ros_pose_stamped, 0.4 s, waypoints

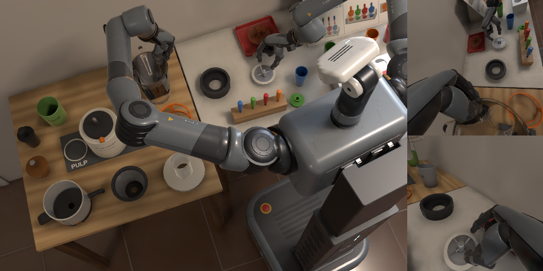R 494 -60 66, -22 41 -89, 94 32 -9, 21, tips 17 20 124, 26 72 125, 6 44 75, -13 40 67. L 559 291 276, -20 36 -91, -43 80 41, 0, tips 17 -41 123, 24 -56 124, 6 -56 124, -13 -51 121. Base. Camera -264 427 1629, 36 -10 -93, -44 -89 -8
right_pose: {position: {x: 0.4945, y: -0.0605, z: 0.0662}, orientation: {x: -0.574, y: -0.784, z: -0.102, w: 0.214}}
right_gripper: {position: 0.0213}
right_thumb: {thumb_x: 0.0170, thumb_y: 0.0203, thumb_z: 0.1238}
right_index: {index_x: 0.0258, index_y: 0.0723, index_z: 0.1247}
right_middle: {middle_x: 0.0056, middle_y: 0.0438, middle_z: 0.0753}
right_ring: {ring_x: -0.0131, ring_y: 0.0402, ring_z: 0.0671}
left_pose: {position: {x: 0.5586, y: 0.2911, z: 0.2764}, orientation: {x: 0.240, y: -0.948, z: -0.204, w: 0.052}}
left_gripper: {position: 0.0000}
left_thumb: {thumb_x: 0.0169, thumb_y: -0.0412, thumb_z: 0.1228}
left_index: {index_x: 0.0243, index_y: -0.0556, index_z: 0.1239}
left_middle: {middle_x: 0.0056, middle_y: -0.0561, middle_z: 0.1239}
left_ring: {ring_x: -0.0130, ring_y: -0.0514, ring_z: 0.1210}
base: {forward: 0.0000, left: 0.0000, turn_left: 0.000}

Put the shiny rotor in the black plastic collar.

right_pose: {position: {x: 0.4824, y: -0.0437, z: 0.0492}, orientation: {x: -0.571, y: -0.786, z: -0.101, w: 0.215}}
right_gripper: {position: 0.0095}
right_thumb: {thumb_x: 0.0170, thumb_y: 0.0297, thumb_z: 0.1238}
right_index: {index_x: 0.0256, index_y: 0.0655, index_z: 0.1247}
right_middle: {middle_x: 0.0056, middle_y: 0.0445, middle_z: 0.0748}
right_ring: {ring_x: -0.0131, ring_y: 0.0404, ring_z: 0.0667}
left_pose: {position: {x: 0.5581, y: 0.2907, z: 0.2786}, orientation: {x: 0.240, y: -0.947, z: -0.208, w: 0.052}}
left_gripper: {position: 0.0003}
left_thumb: {thumb_x: 0.0220, thumb_y: -0.0685, thumb_z: 0.1097}
left_index: {index_x: 0.0223, index_y: -0.0363, index_z: 0.1149}
left_middle: {middle_x: 0.0056, middle_y: -0.0419, middle_z: 0.1157}
left_ring: {ring_x: -0.0134, ring_y: -0.0512, ring_z: 0.1209}
